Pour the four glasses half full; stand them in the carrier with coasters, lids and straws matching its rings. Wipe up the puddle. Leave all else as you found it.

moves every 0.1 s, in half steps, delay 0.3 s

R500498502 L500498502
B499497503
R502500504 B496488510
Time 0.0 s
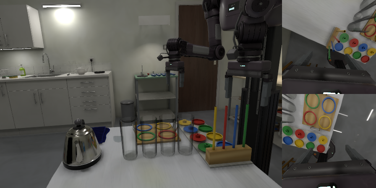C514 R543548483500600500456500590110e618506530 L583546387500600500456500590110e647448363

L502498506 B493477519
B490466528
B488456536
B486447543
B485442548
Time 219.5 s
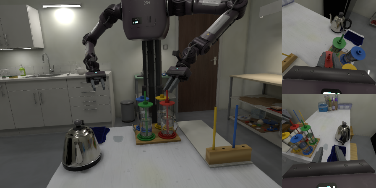C514 R440546474534553422408500460040e399473592 L528544442443571459441500581021e624450490

L578490436
L580494432
L580498436
L580504438
L580510438
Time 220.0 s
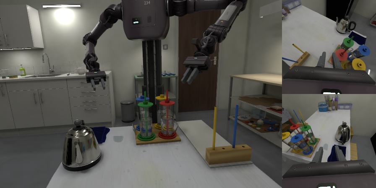C514 R440546474534553422408500460040e399473592 L546536432443571459441500581021e631439499

L578514438
L576520439
L576524437e481518463
L574528439
L568530435
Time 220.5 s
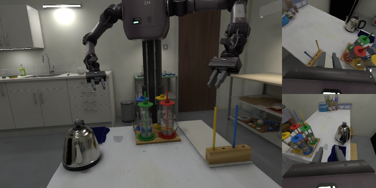C514 R441546474534553422408500460040e399473592 L570538411442571459442499581021e630440498

L544538447
L507540459
L488532475498498498500
L489514491
hold
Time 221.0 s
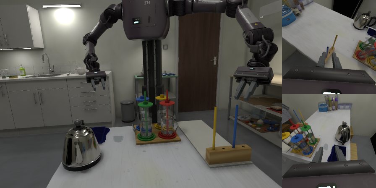C514 R441546474534553422408500460040e399473592 L586548394442571459442499581021e623448486

L498498504
hold
hold
hold
hold
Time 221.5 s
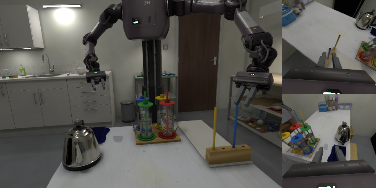C514 R441546474534553422408500460040e399473593 L584551392443571458441500581021e619452483

hold
L498496504
hold
hold
L498498502
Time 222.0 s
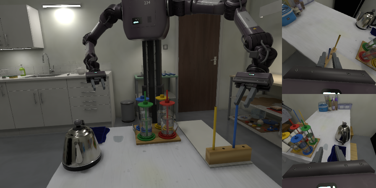C514 R441546474534553422408500460040e399473592 L584551392443571458441500581021e619452483

hold
L496500500
L483512493
L473524486
L469530482
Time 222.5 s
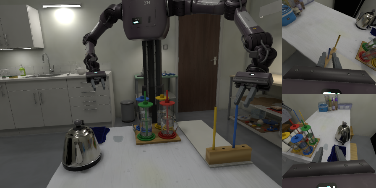C514 R441546474534553422408500460040e399473592 L584551392443571458441500581021e619452483

L473528484500500500486
L483516491
L494504498
hold
hold
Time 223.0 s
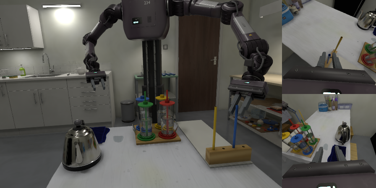C514 R440546474534553422408500460040e399473592 L577558388443571459441500581021e613458478

L500498502
hold
L498498502500500500497
hold
hold
